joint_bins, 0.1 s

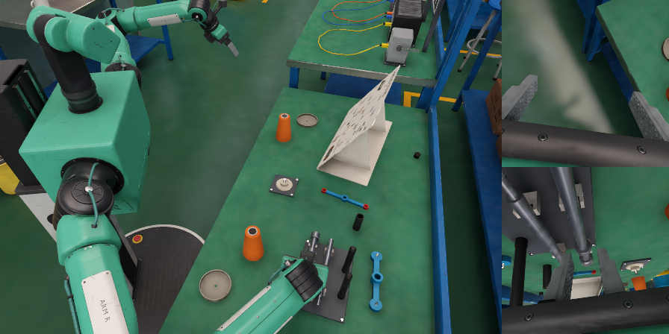R joints 62 69 -72 107 -78 52 140, 573 -286 86, 25 59 -77, -92 38 0, 29. L joints 74 107 -58 123 -100 81 48, 416 597 292, 44 27 -86, 50 -87 -2, 110. Torso joints 515. Base. Camera 401 -726 921, 5 70 -71, 100 -10 -2

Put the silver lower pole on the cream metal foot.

128 128 128 128 128 127 128 67 128 128 128 128 128 128 128 255 128 128 128 128
